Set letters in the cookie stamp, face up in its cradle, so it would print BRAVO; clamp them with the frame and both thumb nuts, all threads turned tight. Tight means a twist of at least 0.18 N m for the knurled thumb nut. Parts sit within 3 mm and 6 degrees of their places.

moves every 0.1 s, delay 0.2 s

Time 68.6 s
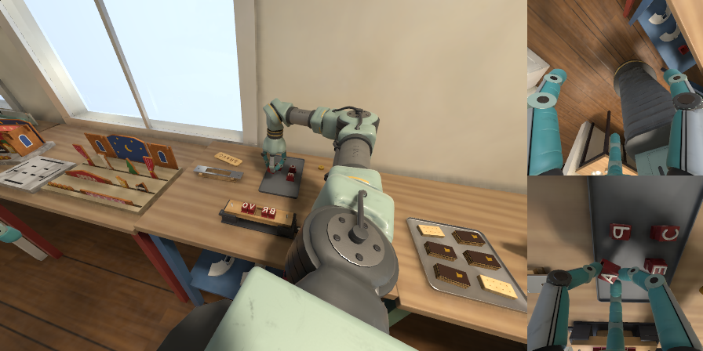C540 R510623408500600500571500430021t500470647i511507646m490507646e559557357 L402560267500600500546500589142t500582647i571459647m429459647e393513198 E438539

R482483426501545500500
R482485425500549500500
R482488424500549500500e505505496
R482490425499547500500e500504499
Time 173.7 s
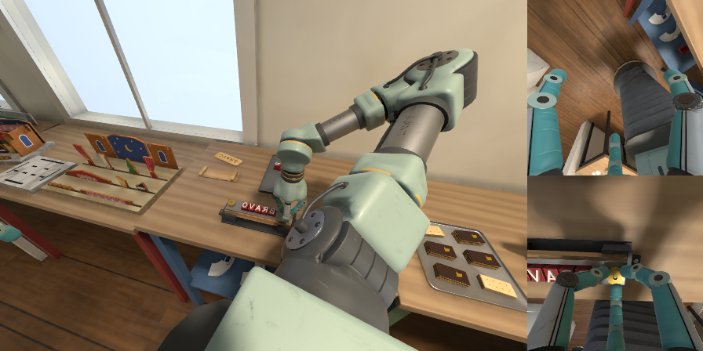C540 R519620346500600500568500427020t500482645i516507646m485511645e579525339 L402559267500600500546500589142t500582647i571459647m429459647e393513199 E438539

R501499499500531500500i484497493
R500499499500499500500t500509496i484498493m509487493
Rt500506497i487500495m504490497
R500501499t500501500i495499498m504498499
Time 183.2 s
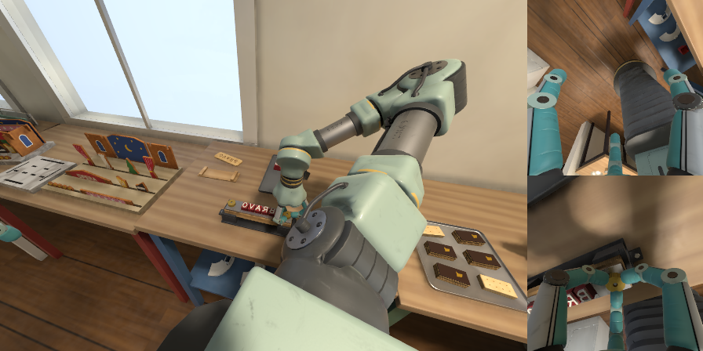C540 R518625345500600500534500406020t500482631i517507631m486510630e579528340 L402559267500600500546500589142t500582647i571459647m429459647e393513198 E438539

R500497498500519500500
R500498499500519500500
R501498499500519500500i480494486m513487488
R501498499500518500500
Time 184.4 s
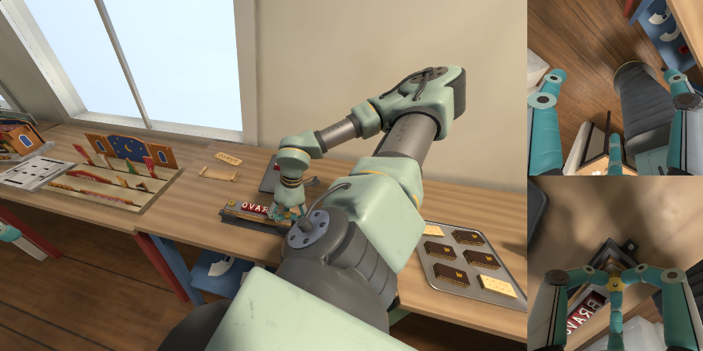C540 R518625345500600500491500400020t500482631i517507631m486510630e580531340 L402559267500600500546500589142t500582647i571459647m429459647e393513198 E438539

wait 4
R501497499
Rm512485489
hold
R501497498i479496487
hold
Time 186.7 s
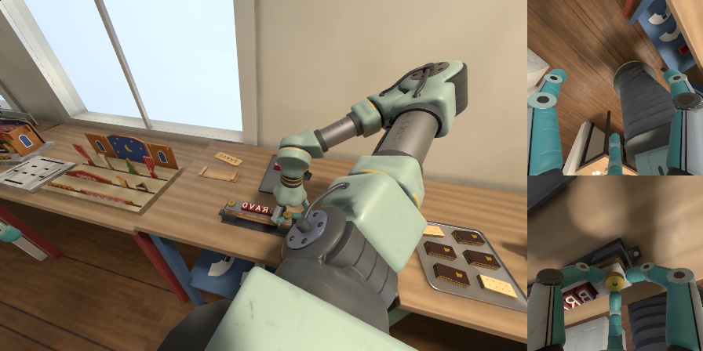C540 R519624345500600500538500408035t500474632i522512632m479512632e579529340 L402559267500600500546500589142t500582647i571459647m429459647e393513198 E438539

hold
hold
hold
hold
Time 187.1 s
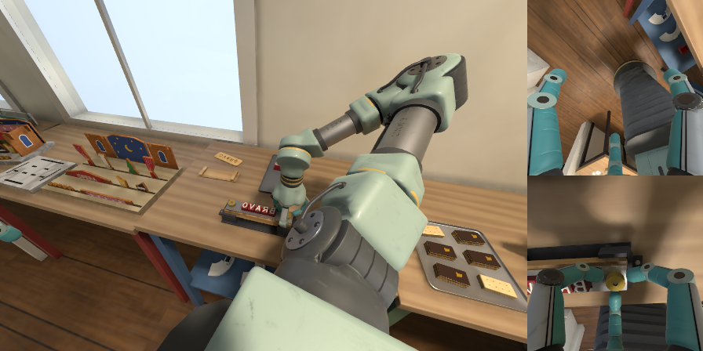C540 R519624345500600500566500425035t500474632i522513633m478512632e578526340 L402560267500600500546500589142t500582647i571459647m429459647e393513198 E438539

R500499498500501500500t500504500i496498500m503498500
R500499498500502500500t500509500i492496500m507496500
Rt500504498i494497497m505497497
R501499499500503500500t500501500i498499500m502499500
Ri498499499m501500500
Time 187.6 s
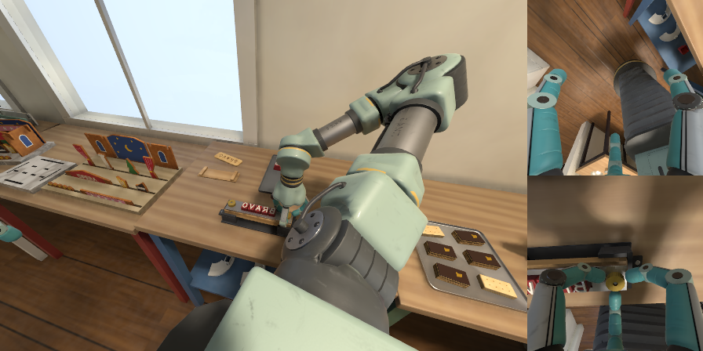C540 R518624345500600500566500425028t500478632i519511633m481511632e577526341 L402559267500600500546500589142t500582647i571459647m429459647e393513198 E438539

R501498499501503500500t500505497i490494494m509495495
R500498499501505500500t500511493i483490488m516491488
R500498499501507500500t500512493i482490487m518490487
R500498499500511500500t500509495i487493491m512493492
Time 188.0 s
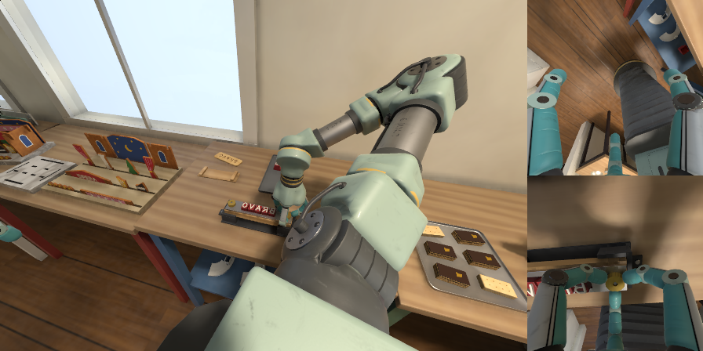C540 R519624345500600500564500423023t500480632i517510632m484509632e577527340 L402559267500600500546500589142t500582647i571459647m429459647e393513198 E438539

R500498499500514500500
R500498499500517500500
R500498498500518500500i486494491m511492492
R500498498500518500500
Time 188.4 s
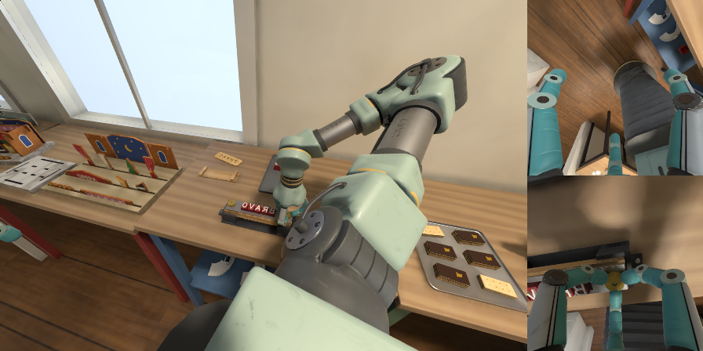C540 R519624345500600500557500418021t500481631i516508632m486510631e578527340 L402559267500600500546500589142t500582647i571459647m429459647e393513198 E438539

R501498498500518500500t500510494i483494489m513490490
R501498499500518500500t500511493i481494487m514488488
R501498499500519500500t500512492i479493485m515487486
R501498499500519500500m515486486
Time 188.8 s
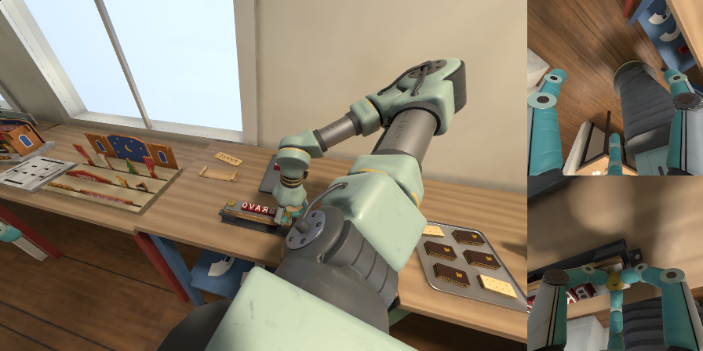C540 R518624345500600500541500409020t500481631i517507631m486510631e578528341 L402559267500600500546500589142t500582647i571459647m429459647e393513198 E438539

R501498499500519500500i478494485
R501498499500515500500i478495485m515485486
R501498499500512500500
R501498499500509500500
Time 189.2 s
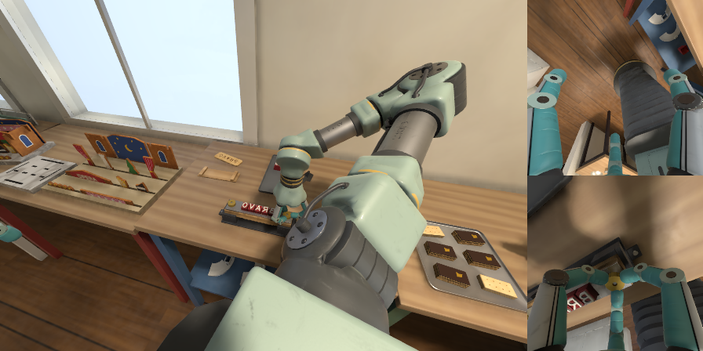C540 R519624345500600500523500403021t500481631i517506631m487511631e579529340 L402559267500600500546500589142t500582647i571459647m429459647e393513198 E438539

R501498499500508500500
R501498499501507500500i477496485m514484486
R501498499501507500500
R501498499501507500500
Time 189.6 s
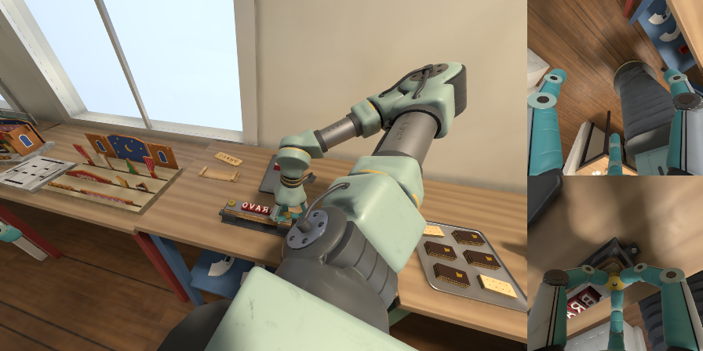C540 R519624345500600500512500401021t500481631i517506631m487511631e579529340 L402559267500600500546500589142t500582647i571459647m429459647e393513198 E438539

R500498499500507500500
R500498499500507500500
R500498499500507500500i477497485m514483486
R501498499500507500500
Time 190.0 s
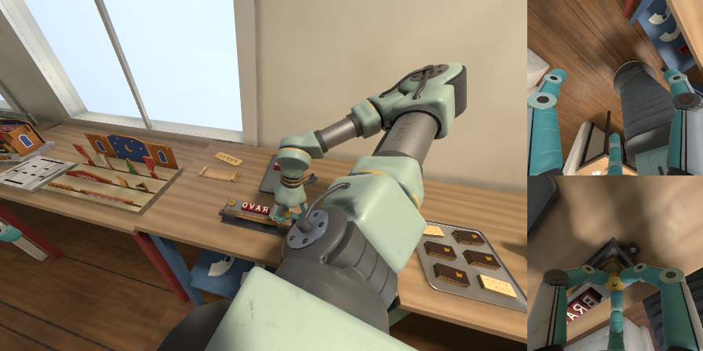C540 R519624345500600500506500400021t500481631i517506632m486511631e579530340 L402559267500600500546500589142t500582647i571459647m429459647e393513199 E438539

R501498499500507500500i476498484m513482486
R501498499500507500500
R501498499500508500500
R500498499500508500500
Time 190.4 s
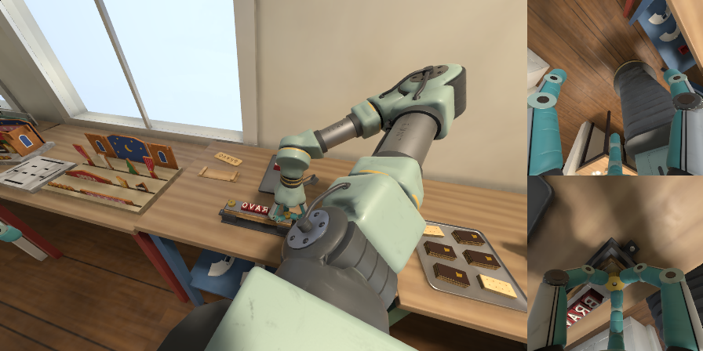C540 R518624345500600500500500400020t500481631i517506632m486511631e579530340 L402559267500600500546500589142t500582647i571459647m429459647e393513199 E438539

R500498499500508500500
R500498499500507500500i477498484m514482485
R500498499501507500500
hold
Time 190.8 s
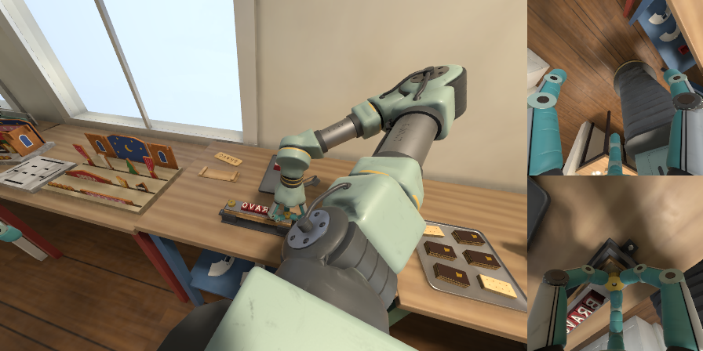C540 R519624345500600500493500400020t500481631i516507632m486510631e580530340 L402559267500600500546500589142t500582647i571459647m429459647e393513199 E438539

hold
R500498499500502500500i477499485m513481485
hold
hold
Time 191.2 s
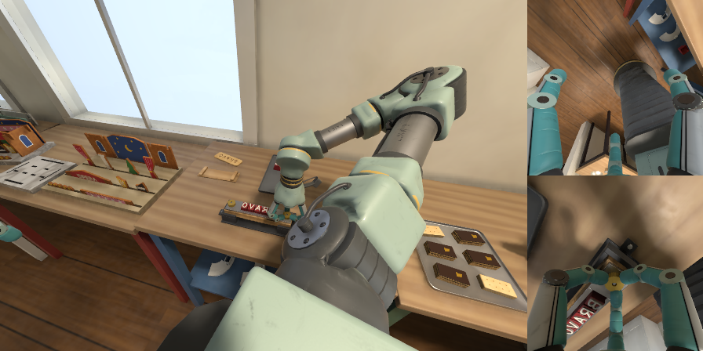C540 R518624345500600500488500401020t500481631i516507632m486510631e580531340 L402559267500600500546500589142t500582647i571459647m429459647e393513199 E438539

hold
Rt500510494i482497488m513487488
R501498499500500500500t500503498i493499497m504494497
Rt500499500i501500500m499500500
R501498499500499500500t500498500i502501500m498501500
R501498499500498500500t500497500i503502500m497501500
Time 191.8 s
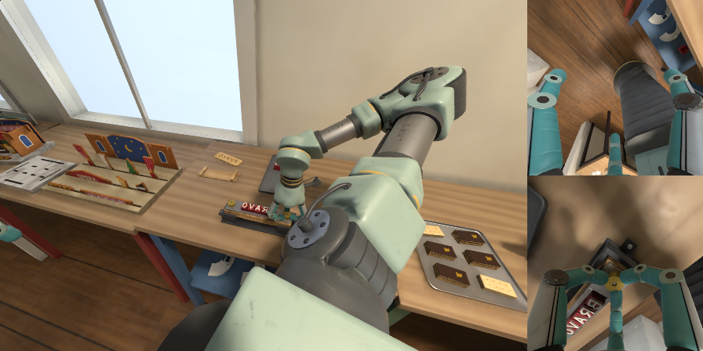C540 R518624345500600500488500401020t500481631i516507632m486510631e580531340 L402559267500600500546500589142t500582647i571459647m429459647e393513199 E438539

R500496499t500496500i503502500m497502500
R500489499500500500500t500495500i504504500m495502500e504500497
R498480499500503500500t500497501
R488475502500505500500i502503501m497500501
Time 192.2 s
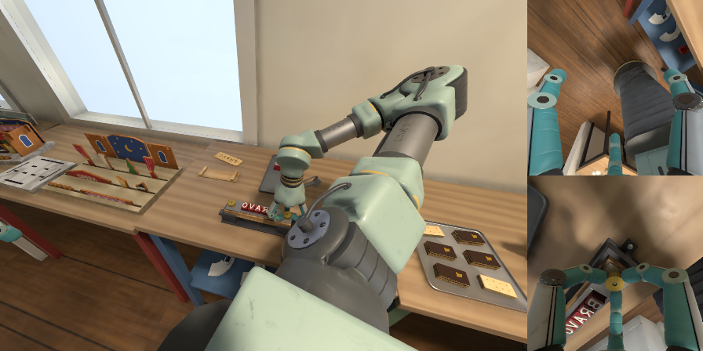C540 R519624345500600500490500401027t500478632i519508632m483512632e580530340 L402560267500600500546500589142t500582647i571459647m429459647e393513198 E438539

R475474505500505500500m498500501
R460481510500506500500i500502500
R450489513500507500500i500501500
R445495514500508500500
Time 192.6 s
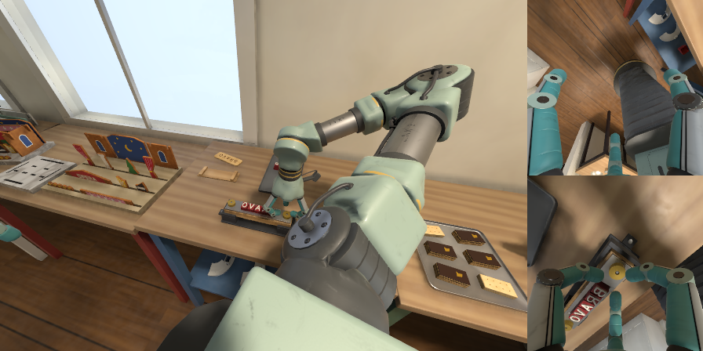C540 R516618346500600500486500401035t500474632i522512633m478513633e580530340 L402559267500600500546500589142t500582647i571459647m429459647e393513199 E438539

R443498515500509500500
R443499514500509500500
R443499514501509500500
R443499514501509500500
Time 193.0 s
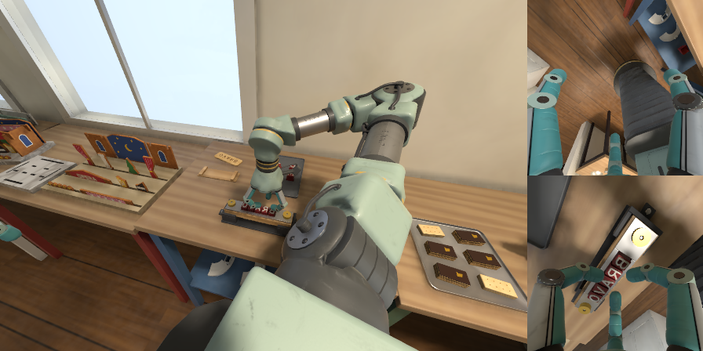C540 R500615351500600500479500402035t500474633i522513633m478513633e569541351 L402559267500600500546500589142t500582647i571459647m429459647e393513199 E438539

R444501513500508500500
R452509511
R464517508500503500500e460535508
R478522504e477521504
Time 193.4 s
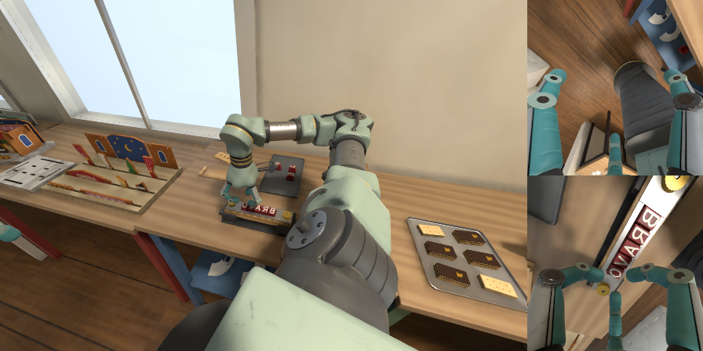C540 R483616355500600500470500405035t500474633i522513633m478513633e553560360 L402559267500600500546500589142t500582647i571459647m429459647e393512198 E438539

R490522501
R497516500
hold
hold
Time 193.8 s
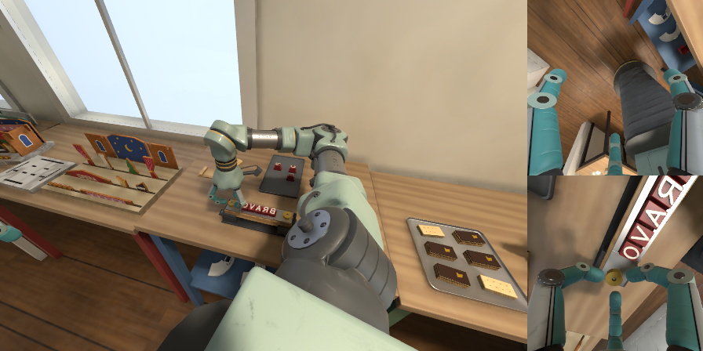C540 R475622361501600500467500406035t500474633i522513633m478513633e545570365 L403560271500600500546500589142t500582647i571459647m429459647e394513202 E438539

hold
hold
R500498498
Rt500504500i496498500m504498500
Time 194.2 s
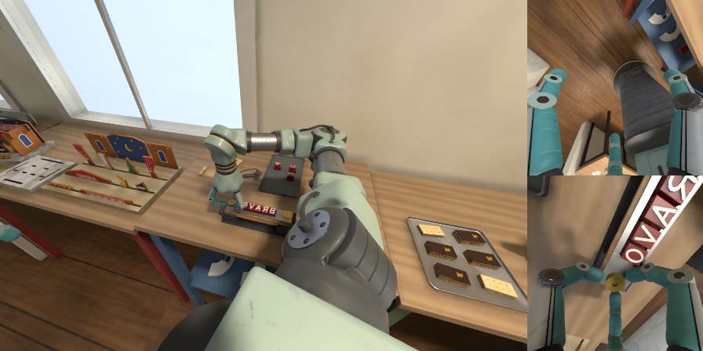C540 R474624358501600500467500405035t500474633i522513633m478513633e543570362 L402559267500600500546500589142t500582647i571459647m429459647e393512198 E438539

R500498498500501500500t500508500i493496500m507496500
R500498498500502500500t500504498i494497497m506496497
Rt500501500i498499500m502498500
R501499499500502500500t500498500m500499500
R501498499500502500500t500505497i492495496m508495496
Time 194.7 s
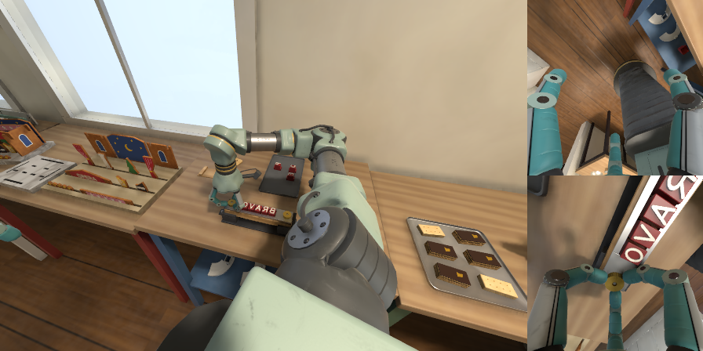C540 R475624361501600500467500406024t500480632i517510632m483510632e545570365 L403559271500600500547500589142t500582647i571459647m429459647e394513202 E438539

R501499499500503500500t500511493i484491488m516491488
R501498499500505500500t500512493i483490487m517490487
R501498499501507500500t500508495i487493491m513493490
R501498499501511500500t500509495m513492490
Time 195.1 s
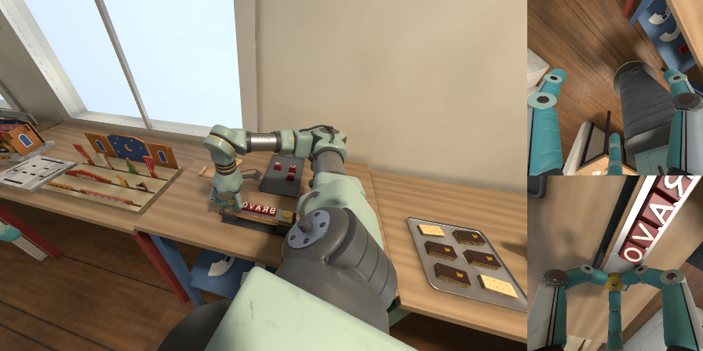C540 R475624361501600500464500407021t500481631i515509631m484509632e545570365 L403559271500600500547500589142t500582647i571459647m429459647e394513202 E438539

R501498499501514500500i485492490m514491490
R501498499500517501500t500510494i485492489m515491489
R501498499500518501500i484493489
R501498499500518500500t500511493i482492487m516489487
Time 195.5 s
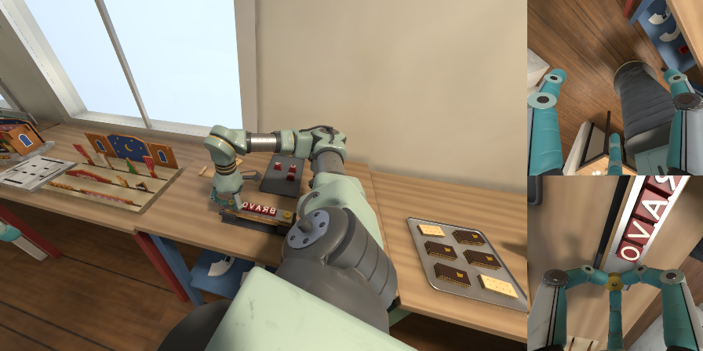C540 R475624361501600500456501410020t500481631i516508631m485509631e545571365 L403559271500600500546500589142t500582647i571459647m429459647e394513202 E438539

R501498499500519500500t500513492i480492485m516487485
R501498499500519500500i479493485
R501498499500519500500
R501498499500515500500m515484485
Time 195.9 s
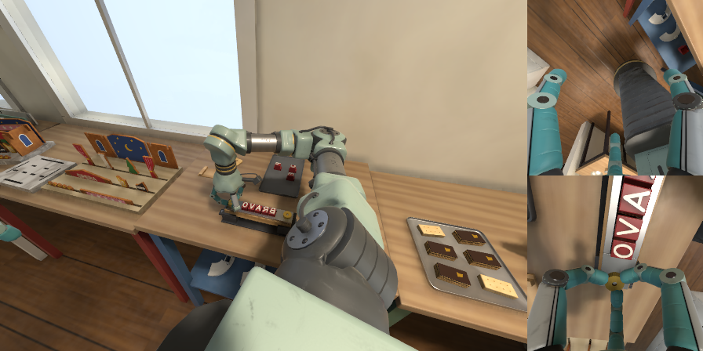C540 R475624361500600500440500420021t500481631i517506632m487511632e545571365 L403559271500600500547500589142t500582647i571459647m429459647e394513202 E438539

R501498498500512500500i477495485
R501498498500509500500
R501498499501508500500i477497485m514482485
R501498499501507500500
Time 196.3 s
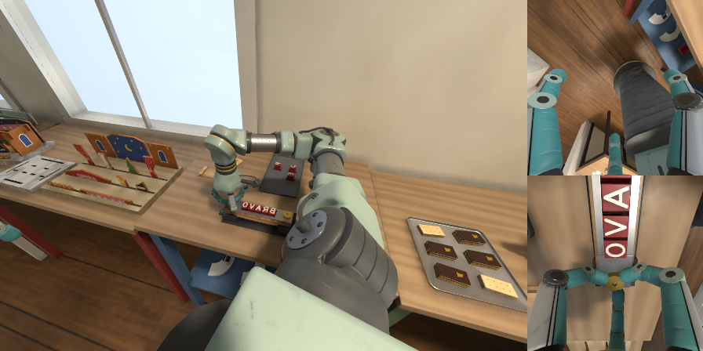C540 R475624361500600500428500431021t500481631i518505632m487513632e545572365 L403559271500600500547500589142t500582647i571459647m429459647e394513202 E438539

R501498499501507500500i477499485m513481485
R501498499500507500500
R501498499500507500500t500512492i477500485m512480485
R501498499500507500500
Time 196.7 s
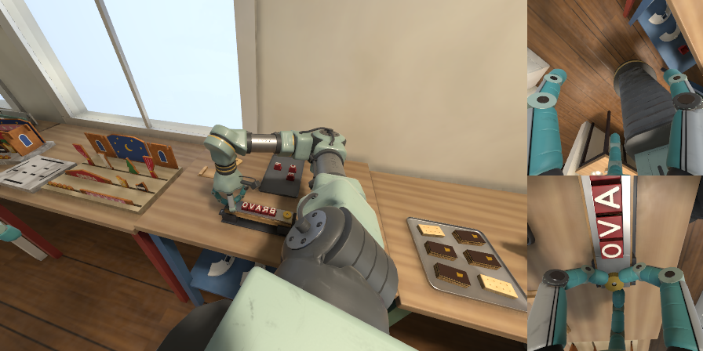C540 R475624361500600500423500436021t500481632i517504632m487513632e545572365 L403559271500600500547500589142t500582647i571459647m429459647e394513202 E438539

R501498499500507500500i477501486m511478485
R501499500500507500500
R501499500500508500500i481497487m511478484
R501499500500511500500
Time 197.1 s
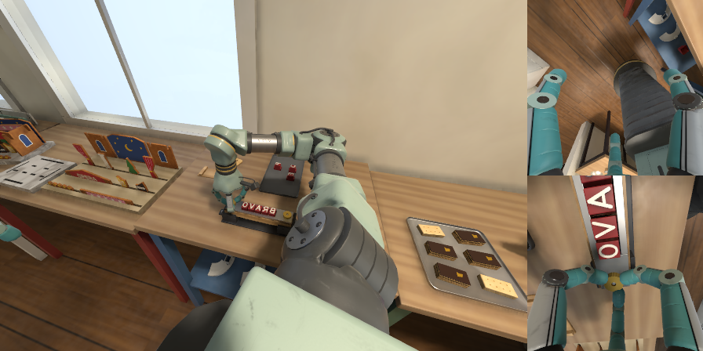C540 R475624361500600500419500441020t500480632i514509631m487513632e545572365 L403559271500600500547500589142t500582647i571459647m429459647e394513202 E438539

R501499500500514499500
R501499500500517499500i483496488m511476484
R501498500500518499500
R501498500501514500500
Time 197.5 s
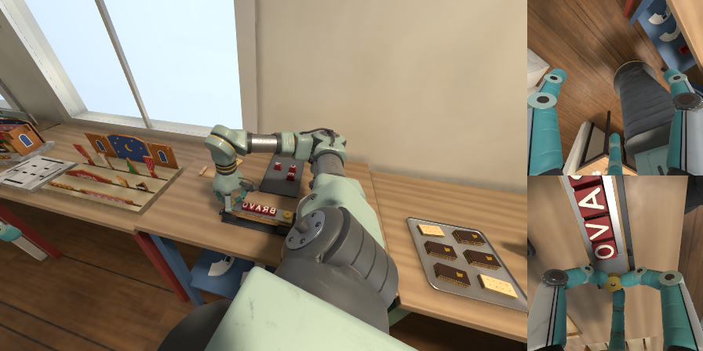C540 R475624361500600500415500448020t500480632i513509631m488514632e545573365 L403559271500600500547500589142t500582647i571459647m429459647e394513202 E438539

Rt500514491i483498489m509475484
R502499500501505500500
hold
hold
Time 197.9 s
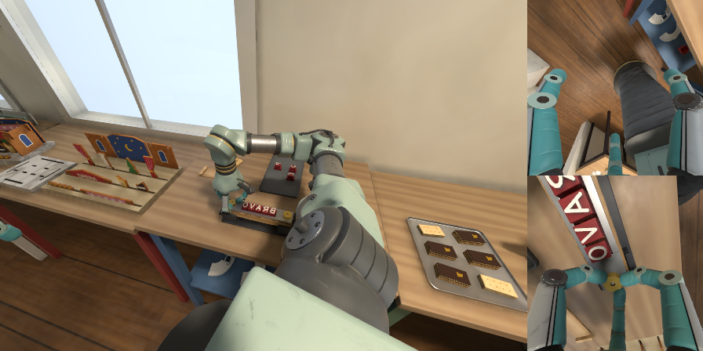C540 R475624361500600500408500461020t500479632i513508631m489514632e545573365 L403559271500600500547500589142t500582647i571459647m429459647e394513202 E438539

Ri485497491
R501499499500500500500
hold
hold
hold
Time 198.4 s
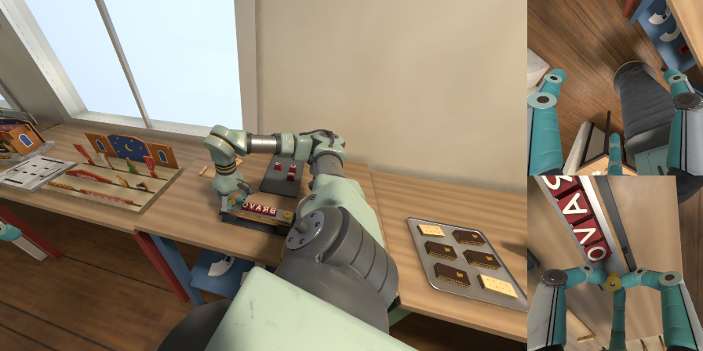C540 R475624361500600500408500461020t500479632i512510631m489514632e545573365 L403559271500600500547500589142t500582647i571459647m429459647e395513203 E438539

R502499500t500512492i488496492m510479485
R502498501t500505497i495498497m505491495
Rt500499500i501500500m499500500
R502498501500500500500t500498500i501501500m498501500
R502498500500499500500t500497500i502501500m496501500
R501497499t500496500i503501500m496501500
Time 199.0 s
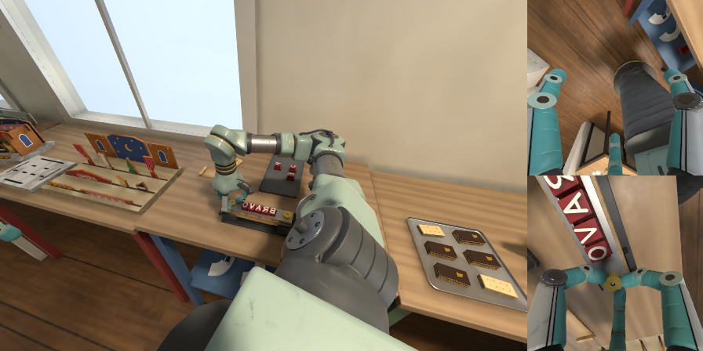C540 R475624361500600500408500461021t500479632i513510631m489515632e545573365 L403559271500600500547500589142t500582647i571459647m429459647e394513202 E438539

R501491499500501500500t500491501i511505500m488503500
R501482498500503500500t500494501i513505501m489501501
R502469496t500496500i509503501
R504458492m496499500
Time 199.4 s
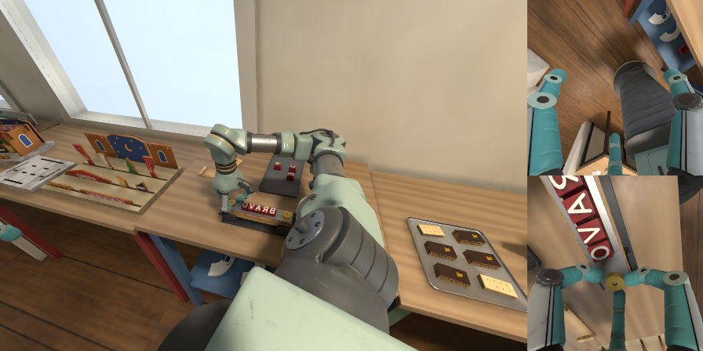C540 R474623358500600500408500460032t500473632i518513631m483516632e543573361 L402559267500600500546500589142t500582647i571459647m429459647e393512198 E438539

R507451487m498499500
R510449482i500499500
R511452480m499499500
R511458480
